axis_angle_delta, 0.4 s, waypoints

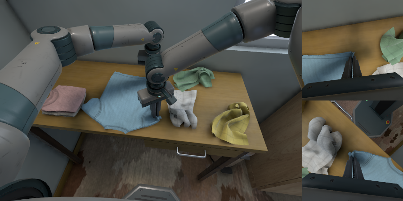R 477 34 854, 1 0 -100, -53 85 0, 5. L 683 72 855, 0 1 -100, 0 -100 -1, 4. Base. Head 7 53. Camera 130 9 1415, 60 7 -80, 12 -99 0

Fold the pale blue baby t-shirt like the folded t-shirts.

right position: -0.2 0.3 -0.3; rotation: -0.17 0.98 0.07 0.5; gripper: 0.0
left position: 0.0 0.2 -0.1; rotation: 0.54 0.83 0.11 0.1; gripper: 0.6
base: 0.0 0.0 0.0
head: -0.1 -0.1
